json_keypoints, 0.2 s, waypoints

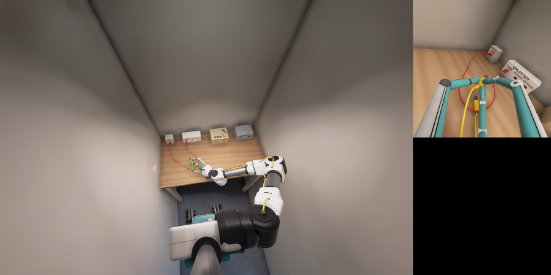R 505 38 75, 67 63 -39, 66 -75 -8, 7, tips 0 -11 199, 6 4 196, -9 7 199. Base. Camera 41 -17 1225, 50 -7 -86, -14 -99 0
{"arm": {"points": [424.1, -36.9, 122.2, 495.9, 48.4, 75.8, 513.5, 28.3, 73.7], "thumb": [0.0, -11.2, 199.0], "index": [5.6, 3.9, 196.0], "middle": [-9.0, 7.0, 199.0]}, "base": [0.0, 0.0, 0.000]}

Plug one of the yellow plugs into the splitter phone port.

{"arm": {"points": [473.6, -45.7, 118.0, 553.4, 35.3, 78.1, 562.9, 19.5, 70.3], "thumb": [0.0, 2.0, 194.8], "index": [3.3, 3.3, 195.6], "middle": [2.7, -10.2, 192.0]}}
